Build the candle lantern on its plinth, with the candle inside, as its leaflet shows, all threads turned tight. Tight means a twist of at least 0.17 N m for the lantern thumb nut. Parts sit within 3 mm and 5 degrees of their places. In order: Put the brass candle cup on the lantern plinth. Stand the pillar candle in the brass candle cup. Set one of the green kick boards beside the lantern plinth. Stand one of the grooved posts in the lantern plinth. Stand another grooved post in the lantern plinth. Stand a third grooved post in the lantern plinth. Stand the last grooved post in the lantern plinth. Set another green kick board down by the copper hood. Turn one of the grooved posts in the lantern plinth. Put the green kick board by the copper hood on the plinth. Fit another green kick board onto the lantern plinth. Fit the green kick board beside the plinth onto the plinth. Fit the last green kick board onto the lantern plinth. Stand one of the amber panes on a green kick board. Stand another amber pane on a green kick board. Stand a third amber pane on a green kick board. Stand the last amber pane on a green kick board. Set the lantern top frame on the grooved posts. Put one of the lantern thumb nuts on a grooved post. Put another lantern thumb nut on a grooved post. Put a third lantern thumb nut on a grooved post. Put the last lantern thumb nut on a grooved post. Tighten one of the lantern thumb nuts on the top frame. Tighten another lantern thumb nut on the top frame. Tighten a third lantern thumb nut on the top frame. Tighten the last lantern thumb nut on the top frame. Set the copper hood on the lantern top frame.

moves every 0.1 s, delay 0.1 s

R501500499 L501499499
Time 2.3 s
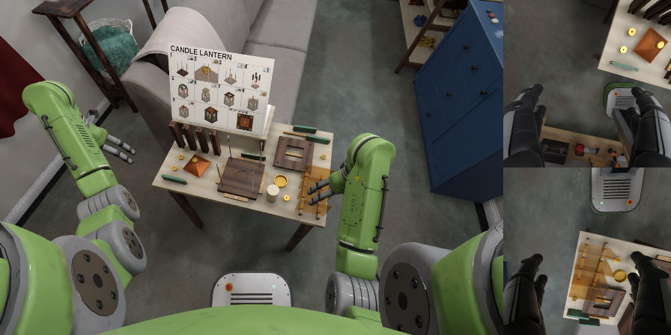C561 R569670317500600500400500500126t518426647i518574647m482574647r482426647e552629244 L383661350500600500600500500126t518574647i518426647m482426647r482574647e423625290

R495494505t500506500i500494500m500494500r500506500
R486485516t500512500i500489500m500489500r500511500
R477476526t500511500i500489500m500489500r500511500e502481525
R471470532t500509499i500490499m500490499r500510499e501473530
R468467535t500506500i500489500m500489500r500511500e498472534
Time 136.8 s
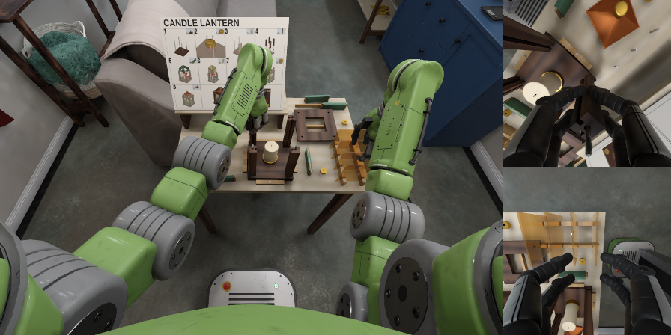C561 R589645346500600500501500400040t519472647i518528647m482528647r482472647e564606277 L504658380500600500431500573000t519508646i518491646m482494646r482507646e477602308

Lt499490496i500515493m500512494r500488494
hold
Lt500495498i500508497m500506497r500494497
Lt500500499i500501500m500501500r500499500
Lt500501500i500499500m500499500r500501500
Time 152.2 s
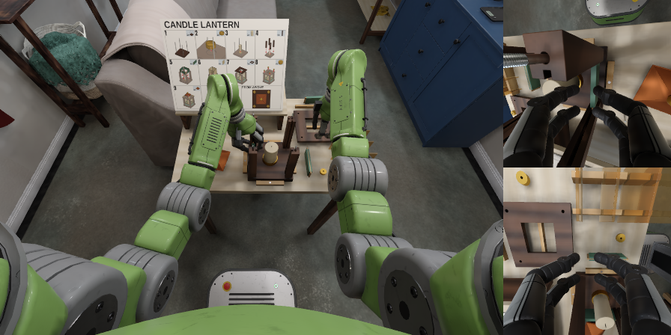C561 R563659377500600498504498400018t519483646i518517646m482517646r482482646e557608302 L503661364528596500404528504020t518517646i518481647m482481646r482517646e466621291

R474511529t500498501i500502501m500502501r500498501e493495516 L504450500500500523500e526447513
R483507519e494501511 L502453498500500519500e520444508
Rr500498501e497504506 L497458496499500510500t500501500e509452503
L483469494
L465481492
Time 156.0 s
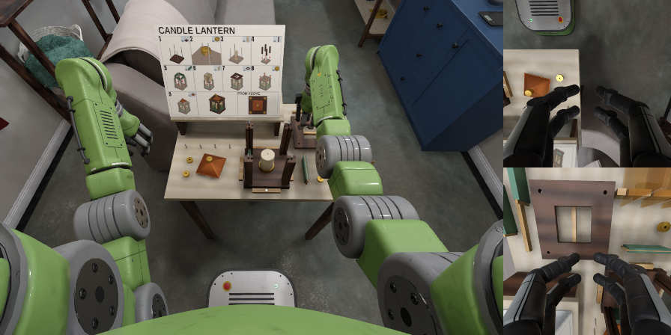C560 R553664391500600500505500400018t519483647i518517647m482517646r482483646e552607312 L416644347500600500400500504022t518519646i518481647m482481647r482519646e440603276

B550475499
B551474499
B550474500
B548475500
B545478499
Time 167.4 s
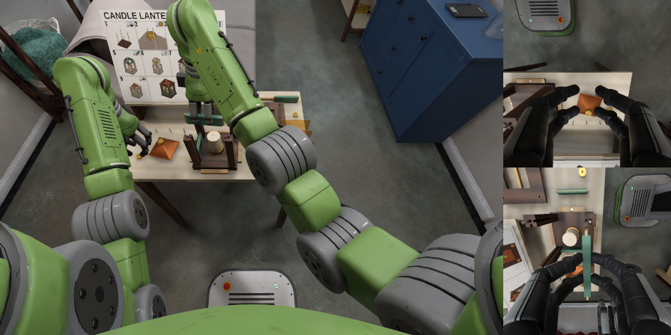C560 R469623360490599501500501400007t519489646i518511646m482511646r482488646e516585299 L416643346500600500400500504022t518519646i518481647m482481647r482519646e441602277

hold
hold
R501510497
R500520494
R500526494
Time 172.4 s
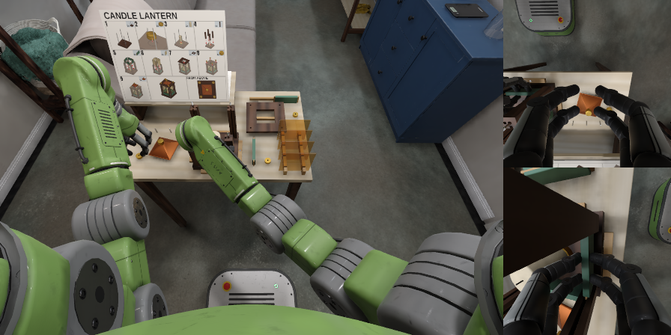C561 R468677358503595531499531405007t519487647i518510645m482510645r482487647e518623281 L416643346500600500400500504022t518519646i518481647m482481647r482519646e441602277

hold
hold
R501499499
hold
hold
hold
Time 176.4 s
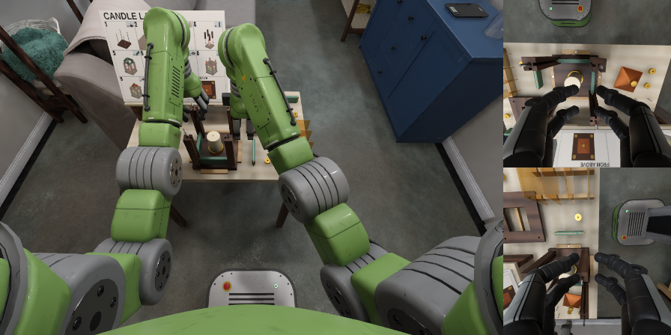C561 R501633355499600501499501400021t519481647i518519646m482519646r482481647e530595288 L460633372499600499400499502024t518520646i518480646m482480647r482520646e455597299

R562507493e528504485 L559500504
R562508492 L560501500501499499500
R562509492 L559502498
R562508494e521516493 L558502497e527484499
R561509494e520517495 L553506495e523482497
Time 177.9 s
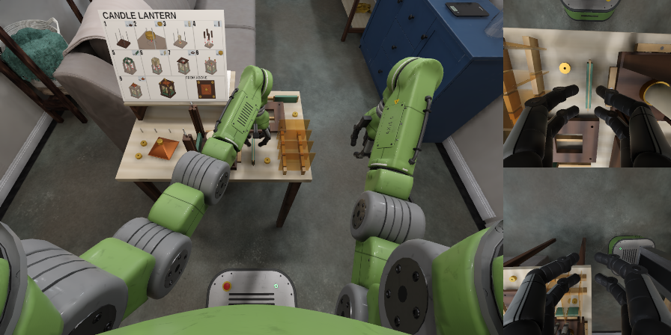C561 R589644346499600500499500400021t519481647i518519646m482519646r482481647e563605277 L505670373500600499400500500024t518520646i518480646m482480647r482520646e476607301

hold
hold
hold
R499499499
R498499500 L499499500
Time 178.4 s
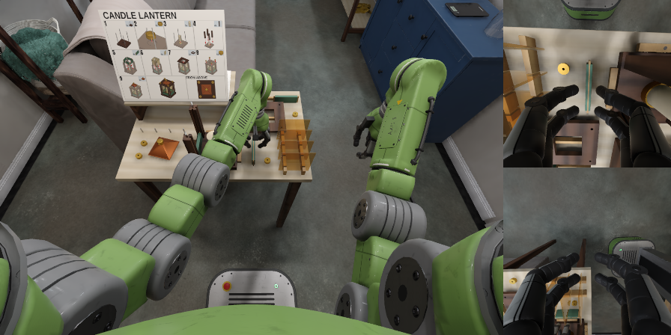C561 R590644346500600500499500400021t519481647i518519646m482519646r482481647e564605277 L505670373500600500400500500024t518520646i518480646m482480647r482520646e476609301

R496499500 L498499500
hold
hold
hold
hold
L498513498
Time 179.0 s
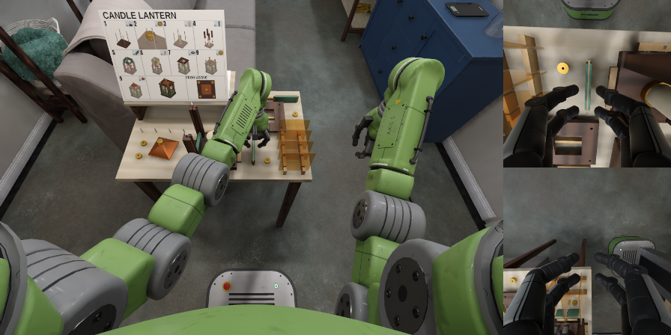C561 R589644346500600500499500400021t519481647i518519646m482519646r482481647e564605277 L505670373500600500400500500024t518520646i518480646m482480647r482520646e476609301

L498526497
L498531497
L499526499
L499516499
hold
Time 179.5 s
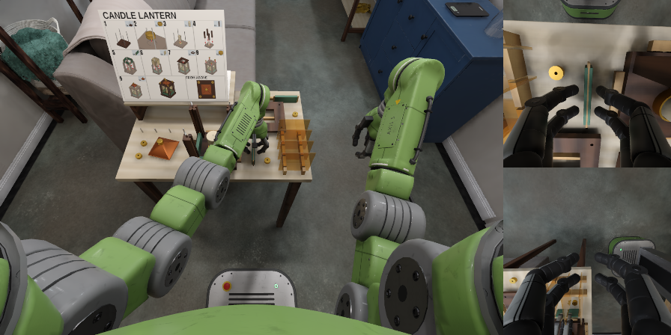C561 R589644346500600500499500400021t519481647i518519646m482519646r482481647e564605277 L505681372500600500400500500024t518520646i518480646m482480647r482520646e476612301

hold
hold
Lt500498500i500502500m500503500r500498500
Lt500496500i500504500m500505500r500496500
hold
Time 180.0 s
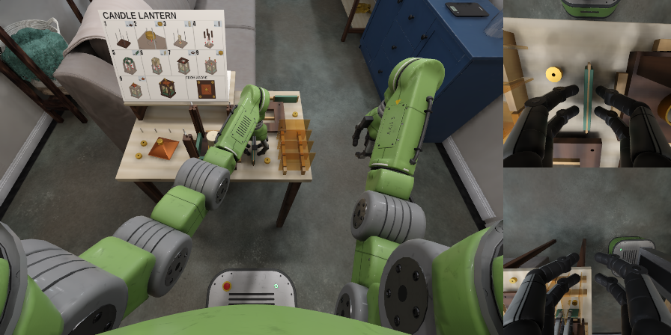C561 R589644346500600500499500400021t519481647i518519646m482519646r482481647e564605277 L505683372500600500400500500024t518520646i518480646m482480647r482519646e476613301

Lt500496500i500504500m500505500r500496500
Lt500496500i500504500m500505500r500496500
Lt500496500i500504500m500505500
Lt500496500i500504500m500505500r500496500
Lt500496500i500504500m500500499r500499500
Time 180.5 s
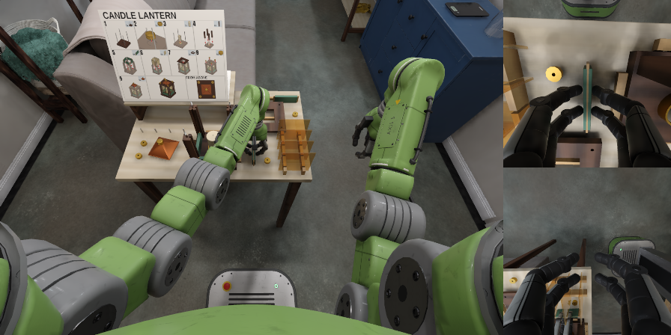C561 R589644346500600500499500400021t519481647i518519646m482519646r482481647e564605277 L505683372500600500400500500011t518513646i518486646m482487647r482514646e476613301

Lt500499500i500501500m500503499
Lt500496498i500507497m500509496r500493497
Lt500492496i500513494m500516494r500487494
Lt500489495i500516493m500517493r500483493
Lm500516493r500484493
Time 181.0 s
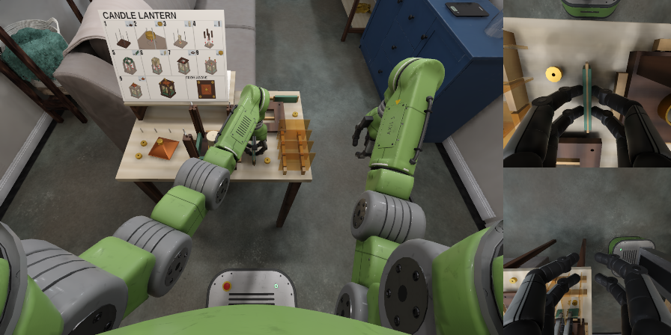C561 R589644346500600500499500400021t519481647i518519646m482519646r482481647e564605277 L505683372500600500400500500007t518511646i518488646m482490646r482513646e476613301

hold
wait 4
L499498499
L499489499
L499480499
L499483499
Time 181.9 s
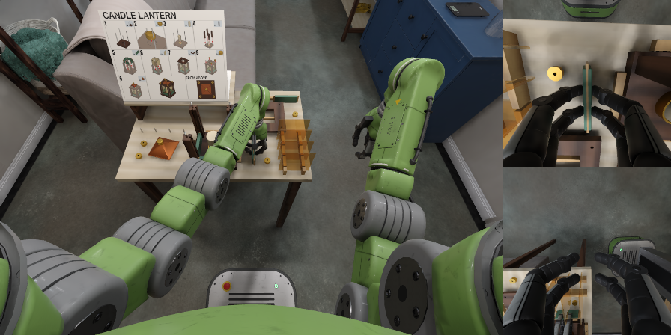C561 R589644346500600500499500400021t519481647i518519646m482519646r482481647e564605277 L505680372500600500400500500007t518511646i518488646m482490646r482513646e476613300

hold
hold
hold
L499485499
L498468499
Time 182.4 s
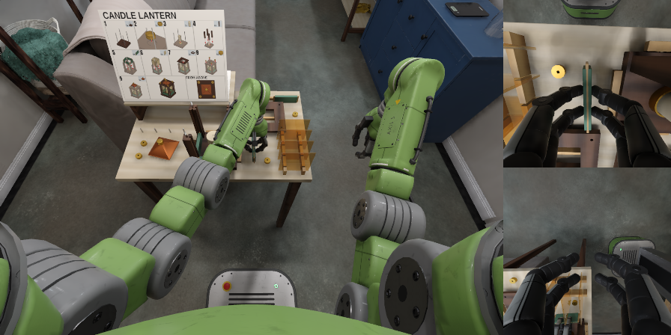C561 R589644346500600500499500400021t519481647i518519646m482519646r482481647e564605277 L505677372500600500400500500007t518511646i518488646m482490646r482513646e476612300

L496455499501500500500
L492450499502501501500
L487447499503502500500
L482447500503502500500
R499499499 L478449500502501500500
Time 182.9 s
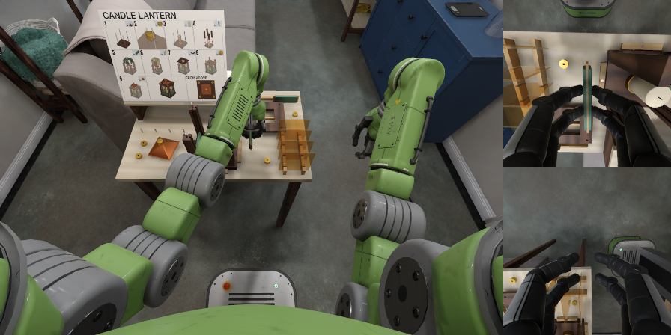C561 R589644346500600500499500400021t519481647i518519646m482519646r482481647e564605277 L501653373500600504400500502007t518511646i518488646m482490646r482513646e474606299

L475452501502501501500
L471454501502501501500
L470459501502502500500
Re500501501 L474472500e488480499
L479488500501501500500
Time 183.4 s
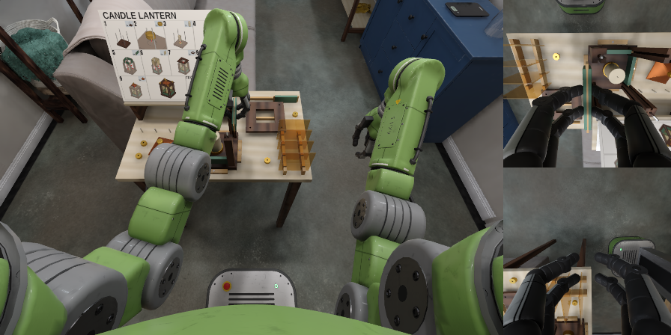C561 R589644346500600500499500400021t519481647i518519646m482519646r482481647e564605277 L488631374501600509400500504007t518511646i518488646m482490646r482513646e469595298

L488506499
L495518499500500501500
L499515499
hold
hold
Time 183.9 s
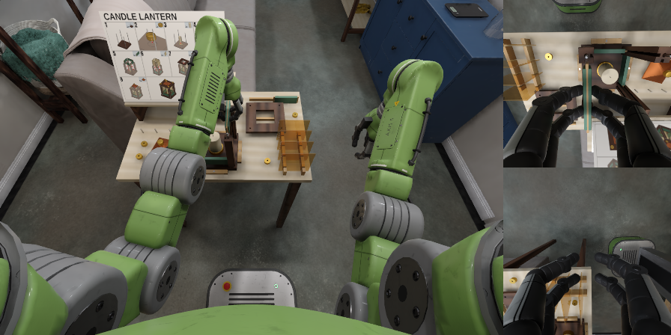C561 R589645346500600500499500400021t519481647i518519646m482519646r482481647e564606277 L484636374500600509400499505007t518511646i518488646m482490646r482513646e466597297

hold
hold
L500500499
hold
L500501499
L500501498
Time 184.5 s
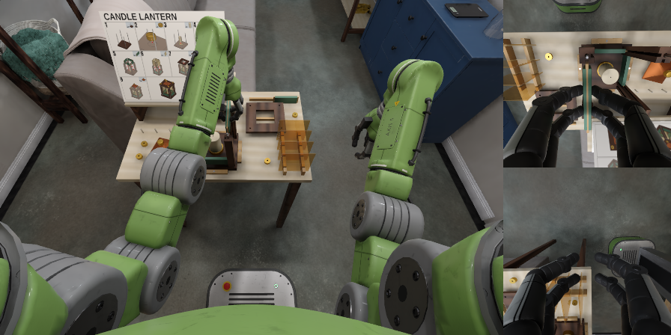C561 R589645346500600500499500400021t519481647i518519646m482519646r482481647e564606277 L484636374500600509400499505007t518511646i518488646m482490646r482513646e466597297

L499504498
L499506498
L499507498
L499506497
L499506497
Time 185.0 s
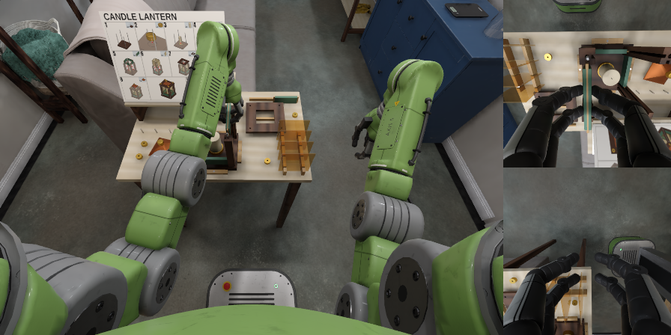C561 R589645346500600500499500400021t519481647i518519646m482519646r482481647e564606277 L484638374500600509400499505007t518511646i518488646m482490646r482513646e466599296

L499506498
L500505500497501500500
L500503501495501500500
L499501502494500500500
L499500501495500500500
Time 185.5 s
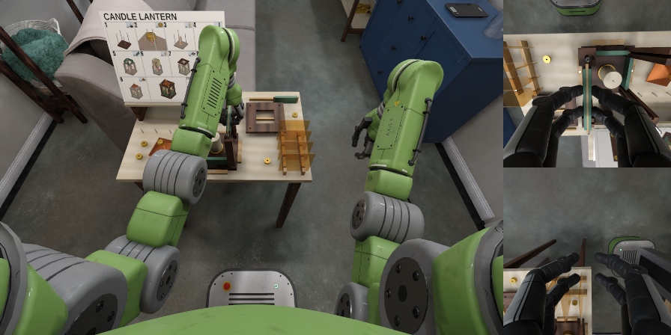C561 R589645346500600500499500400021t519481647i518519646m482519646r482481647e564606277 L484641374500600506400499506007t518511646i518488646m482490646r482513646e466599298

hold
hold
hold
hold
L499511499
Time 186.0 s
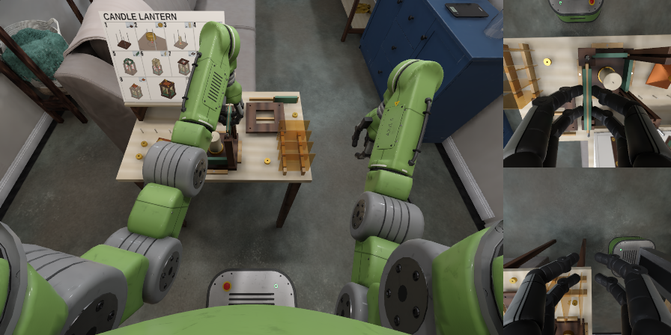C561 R589645346500600500499500400021t519481647i518519646m482519646r482481647e564606277 L484641374500600501400500506007t518511646i518488646m482490646r482513646e467596300

L499524500
L499531499
L499530499500499501500t500489495i500514494m500515494
L500531499500499505500
L502531499501500511500
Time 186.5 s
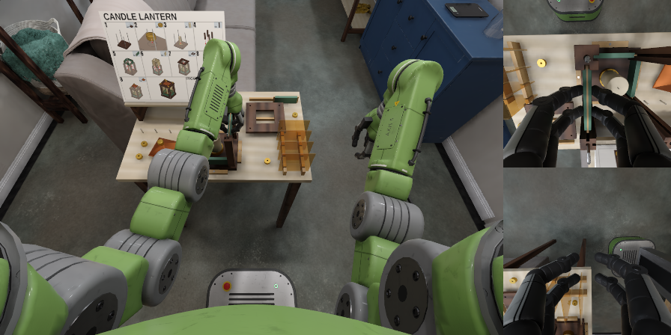C561 R589645346500600500499500400021t519481647i518519646m482519646r482481647e564606277 L484653375499600500400499505007t518511646i518488646m482490646r482513646e467603300

L503531499501500514500
L502532498501500515500
L502532499501500515500
L502532499501500514500
L501528499501500509500
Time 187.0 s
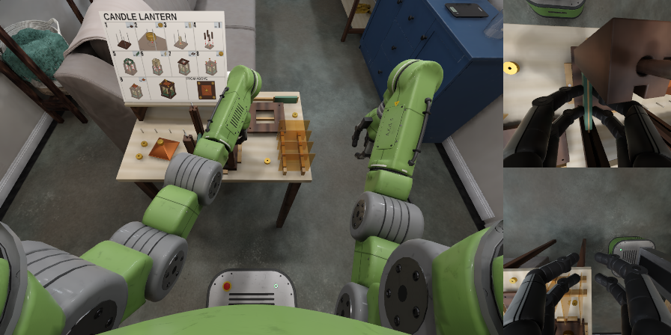C561 R589645346500600500499500400021t519481647i518519646m482519646r482481647e564606277 L485669375476597501403476505007t518512646i518489645m482490646r482513646e473608301

L499524498i500513495m500512495
L499515498i500511496
hold
hold
hold
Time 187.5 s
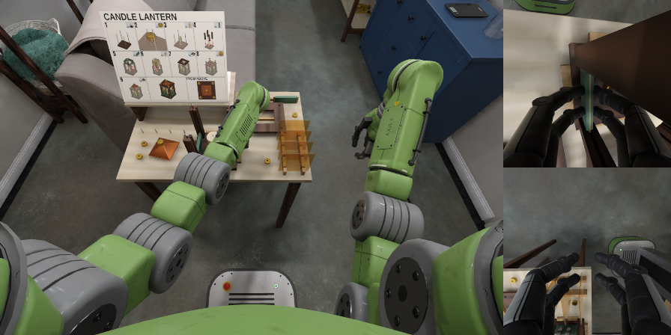C561 R589645346500600500499500400021t519481647i518519646m482519646r482481647e564606277 L485679375469595502405469505007t518513647i518490645m482491646r482514647e476610302

L499500499
hold
L499500499
hold
R499499500500501500500t500498500i500502500m500501500r500499500 Lt500489495i500508498m500509497r500484493
R494501510500512500500t500492500i500507500m500507500r500493500 Lt500495498i500504499m500504499r500493498
R489504523500526500500t500487500i500513500m500512500r500488500e500500520 Lt500501500i500500499m500499500r500501500
R484506535500538500500t500484500i500517500m500516500r500484500e499497528 Lt500501500i500499500r500501500
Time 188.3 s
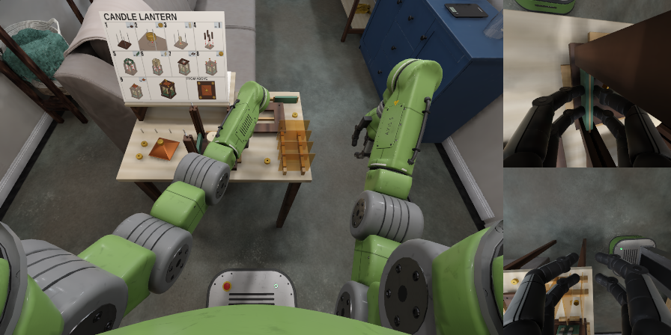C560 R588645348500600500493500400026t519479647i518521647m482521646r482479647e564606279 L485679375469595502405469505008t518513647i518489645m482491646r482514647e476610303

R480507542500546500500t500483500i500518500m500518500r500482500 L499499499t500501500i500498500m500498500r500501500
R478507545501550499500t500483500i500519500m500519500r500481500 L499487499t500502500i500498501m500498500r500502500
R478507545501551499500t500482500i500519500m500519500r500481500 L499472499t500504499i500495500m500495500r500504499
R478507544502550500500t500482500i500519500m500519500r500481500 L499459498i500494500m500493500
R479506544502550500500t500482500i500518500m500519500r500481500 L499453497t500502500i500495501r500501500
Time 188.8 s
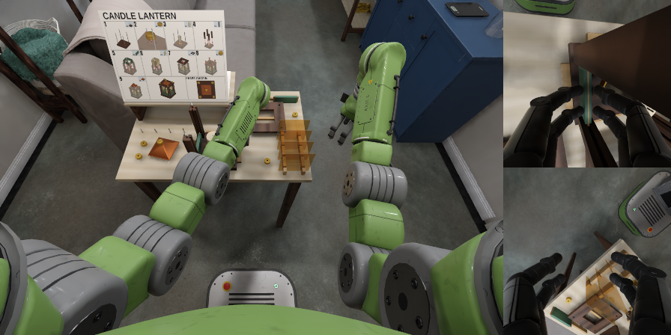C561 R579649369500600498424499436078t519453647i518547647m482547647r482453647e563606296 L485673375469595502405469505014t518517647i518487645m482488646r482518647e476609301

R481505539502545499500t500483500i500518500m500519500r500482500 L498450498499500494500
R484504532502537499500t500487499i500515499m500515499r500486499 L497450499498500487500r500499500
R489502520502523500500r500492499 L495450499498500480500
R495500507502510500500t500496500m500503500 L494449499499500477500
R498499500t500498500i500501500e500503500 L496445499499500483500e484469505
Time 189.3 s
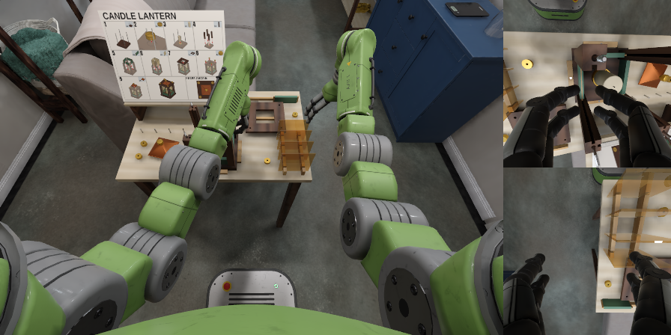C561 R571653387500600499400500500126t519429647i518572646m482572646r482429647e561603312 L485649374485599501401485505021t518519647i518482646m482482646r482519647e471600300

Re500499500 L497441498e494476506
L490446494
L479460491m500499501
L463479484
R499498498 L450496479
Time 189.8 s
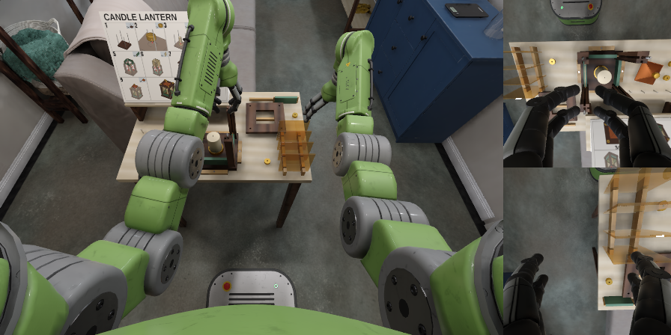C561 R570654388500600500400500502126t519427647i518573646m482573647r482428647e560604312 L481624373500600501400500505021t518519647i518482646m482481646r482519647e465588301

Re500500501 L443510475e474501475
L442518475
L444522476
Re500499501 L446524476e479523482
L447525477
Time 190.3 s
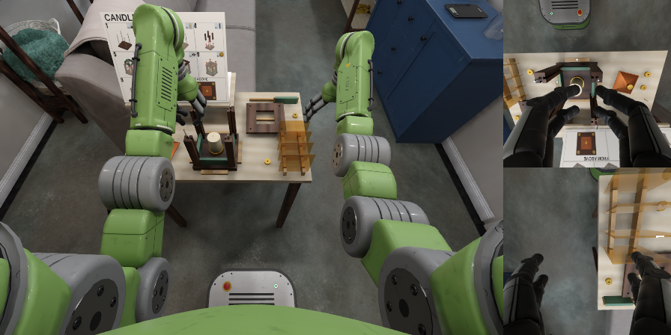C561 R571654388500600500400500502126t519427647i518573646m482573647r482428647e561605312 L454629362500600501400500505021t518519647i518482646m482481647r482519647e454591288

L446525477
Re500497502 L446523477e482521486
L446523476e483519487
L452519478
L461513482
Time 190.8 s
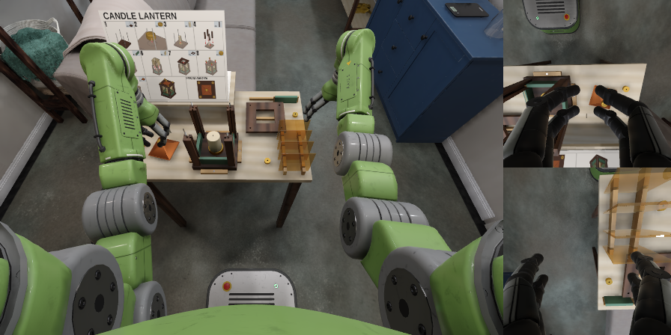C561 R571652388500600500400500502126t519427647i518573646m482573647r482428647e561603312 L427640351500600500400500505021t518519647i518482646m482481647r482519647e444601279

L476507489
L491503495
hold
L501499499
hold
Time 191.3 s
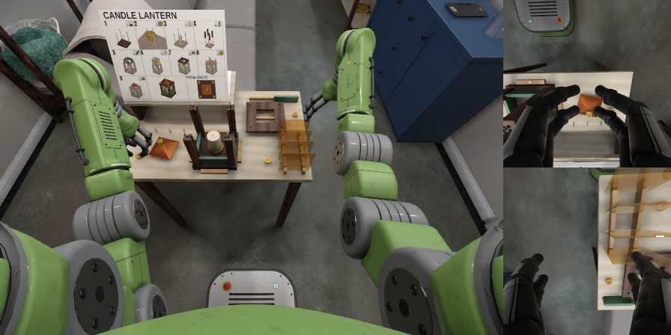C561 R571652388500600500400500502126t519427647i518573646m482573647r482428647e561603312 L415644346500600500400500505021t518519647i518482646m482481647r482519647e441603276

hold
R500499498
R501499498 L501499498
hold
hold
hold
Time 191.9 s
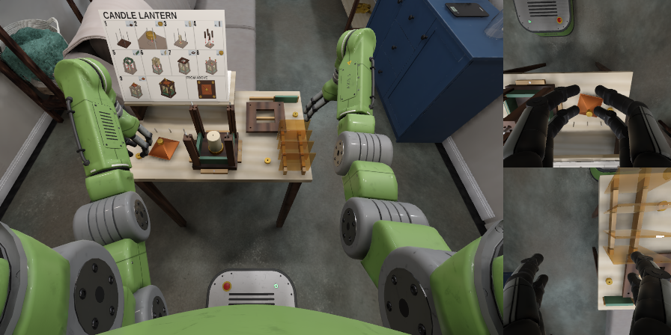C561 R571652388500600500400500502126t519427647i518573646m482573647r482428647e561603312 L416644346499600500400500505021t518519647i518482646m482481647r482519647e441603276

B501501500
B506503500
B515506500
B524510500
B532515500
B539518501
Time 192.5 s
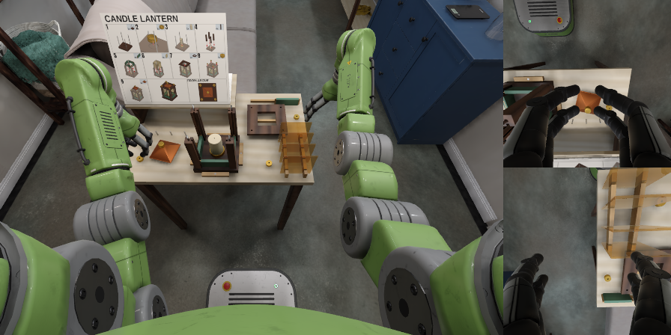C560 R571652389500600501400500502126t519427647i518573646m482573647r482428647e560603315 L415643347499600500400499505021t518519647i518482646m482481647r482519647e440603279

B545520501
B549522501
B551523500
B551523500
B551522500
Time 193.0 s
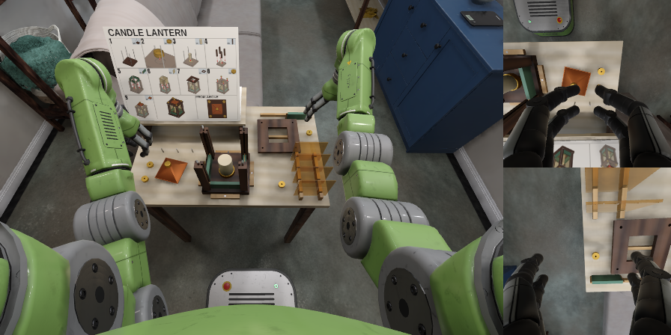C561 R571652388500600500400500502126t519427647i518573646m482573647r482428647e561603312 L416644346500600500400500505021t518519647i518482646m482481647r482519647e441603276

B549522500
B545520501
B539518501
B532514500
B524511500
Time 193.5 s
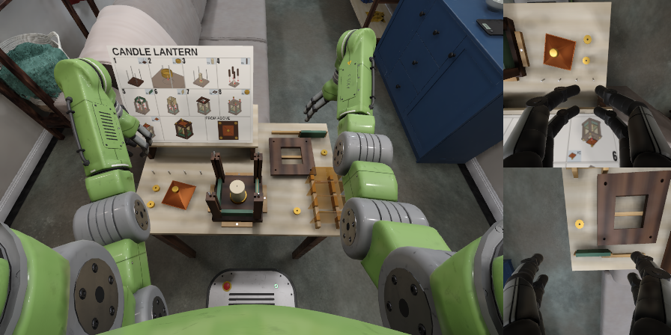C561 R571652387500600500400500502126t519427647i518573646m482573647r482428647e561603311 L416644345500600500400500505021t518519647i518482646m482481647r482519647e441603275

B515507500
B506503500
hold
hold
R500517499
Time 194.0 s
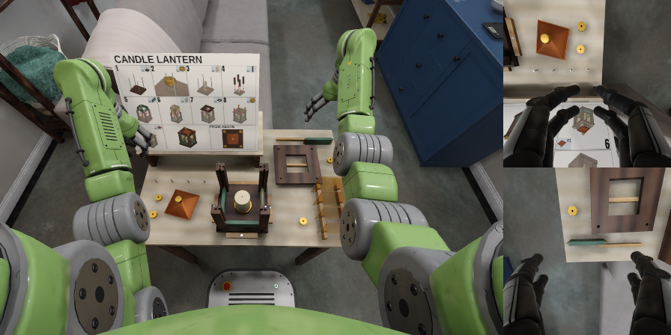C561 R571652387500600500400500502126t519427647i518573646m482573647r482428647e561603311 L416644345500600500400500505021t518519647i518482646m482481647r482519647e441603275

R498537501
R497546501
R498539501
R500524499
hold
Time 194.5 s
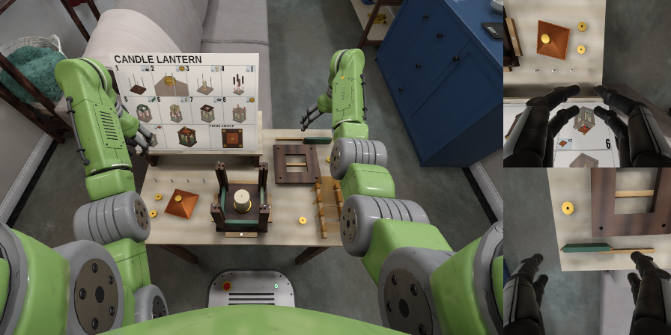C561 R570668388500600499400500502126t519427647i518573646m482573647r482428647e561608311 L416644346500600500400500505021t518519647i518482646m482481647r482519647e441603276

hold
hold
hold
hold
hold
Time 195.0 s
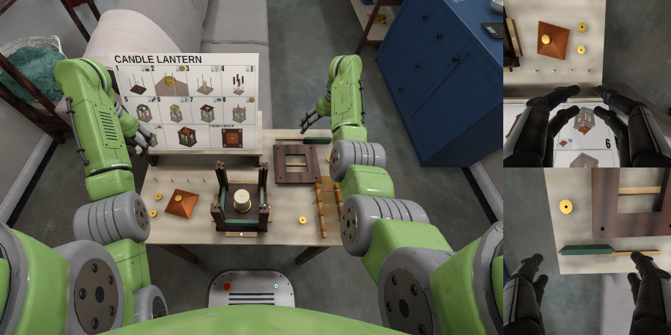C561 R570670389500600500400500502126t519427647i518573646m482573647r482428647e561609312 L416644346500600500400500505021t518519647i518482646m482481647r482519647e441603276

hold
R500499499
hold
hold
hold
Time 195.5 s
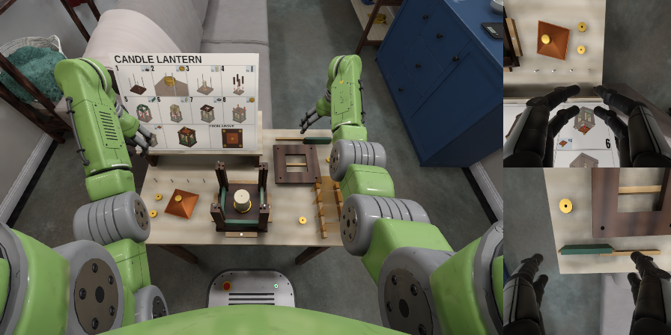C561 R570670389500600500400500502126t519427647i518573646m482573647r482428647e561609312 L416644346500600500400500505021t518519647i518482646m482481647r482519647e441603276

R500513502
R501526504501499500500
R501531502
R501527500
R500516499
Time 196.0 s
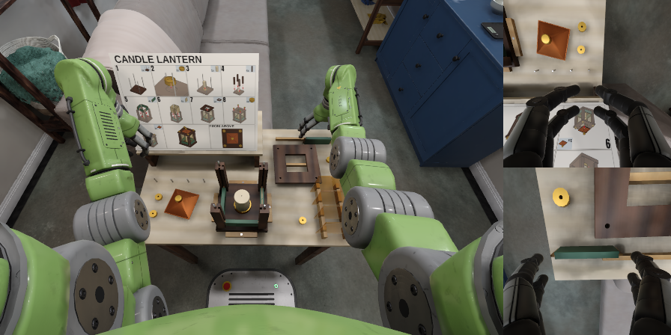C561 R571680390500600500400500501126t519427647i518573646m482573647r482428647e561609313 L416644346500600500400500505021t518519647i518482646m482481647r482519647e441603276

R500505498
hold
hold
Rt500503500i500497500m500497500r500503500
Rt500509500i500491500m500492500r500509500
Rt500512500i500488500m500488500r500512500
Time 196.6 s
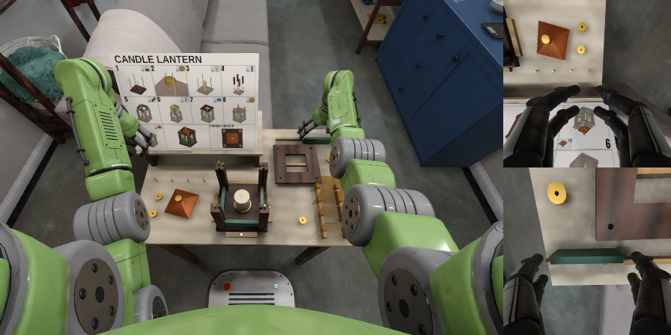C561 R571683390500600501400500501126t519427647i518573647m482572647r482428647e561609313 L416644346500600500400500505021t518519647i518482646m482481647r482519647e441603276

Rt500511500i500488500m500489500r500511500
Rt500504500i500501500m500496500r500504500
Rt500495501m500496500r500503500
Rt500499501i500491502m500496501r500504501
Rt500506501i500483502m500489501r500511501
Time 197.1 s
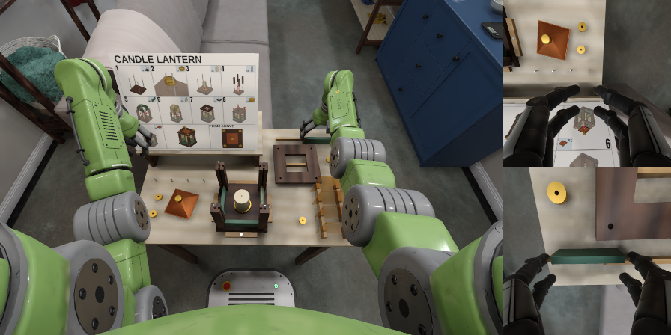C561 R571683390500600501400500501115t519436647i518567646m482560647r482441647e561609313 L416644346500600500400500505021t518519647i518482646m482481647r482519647e441603276

Rt500509501i500484502m500490501r500511501
Rt500511501i500486501m500491500r500510500
Rt500510502
hold
Rt500508501m500500501r500499500
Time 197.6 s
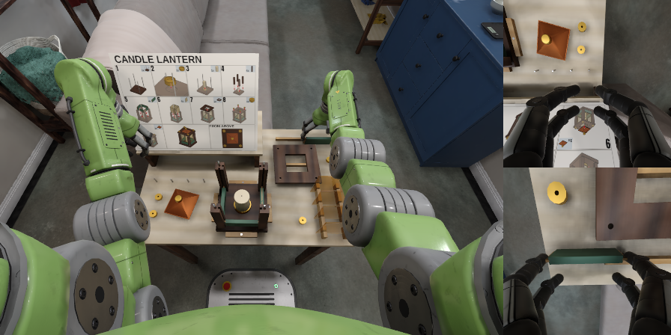C561 R571683390500600501400500501112t519435647i518562646m482548648r482454647e561609313 L416644346500600500400500505021t518519647i518482646m482481647r482519647e441603276

Rt500507501i500490501m500503500r500496500
Rt500505501i500492501m500505500r500494500
Rt500504501i500493501m500507499r500493500
Rt500503501i500494501m500506499
R500493498m500505499r500496499
R500483498
